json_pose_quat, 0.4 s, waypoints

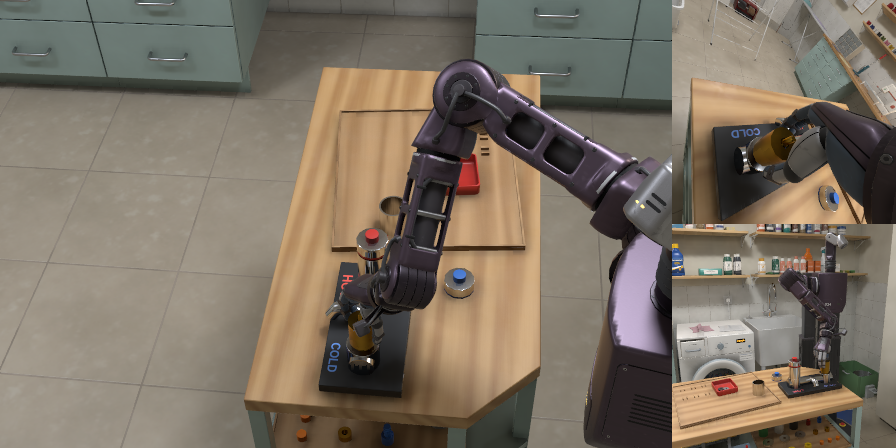R 470 -154 106, -1 0 -100, 82 -57 -1, 50, tips 12 8 104, 20 71 105, 5 71 105, -8 34 54, -18 33 49. Base. Camera 118 745 1319, 27 -64 -72, -94 -34 -6
{"arm": {"position": [0.470, -0.154, 0.106], "rotation": [0.002, -0.885, -0.465, 0.003], "gripper": 0.050, "thumb": [0.012, 0.008, 0.104], "index": [0.020, 0.071, 0.105], "middle": [0.005, 0.071, 0.105], "ring": [-0.008, 0.034, 0.054], "little": [-0.018, 0.033, 0.049]}, "base": [0.000, 0.000, 0.000]}

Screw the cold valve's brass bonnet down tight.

{"arm": {"position": [0.471, -0.154, 0.106], "rotation": [0.002, -0.582, -0.813, 0.001], "thumb": [0.012, 0.007, 0.104], "ring": [-0.008, 0.034, 0.056], "little": [-0.018, 0.033, 0.050]}}
